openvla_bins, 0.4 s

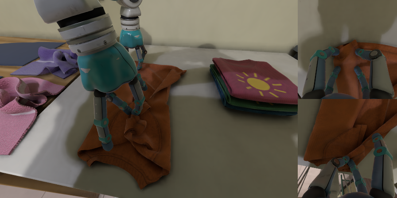R -39 23 229, 23 73 65, 90 9 -42, 0, tips 0 -3 124, 75 0 122, 0 10 125, -76 0 122. L -61 -143 455, -1 70 72, 80 -42 42, 53, tips 0 33 123, 33 0 123, 0 -33 124, -33 0 123. Base. Head 9 46. Camera 243, 0 -70 -72

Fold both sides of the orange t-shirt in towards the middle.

117 137 137 134 126 141 0 128 128 128 128 128 128 128 128 128 128 128 128 128 128 128 128 128 128 108 128 128 128 128 128 128 128 128 128 128 128 128 128 128 128 128 128
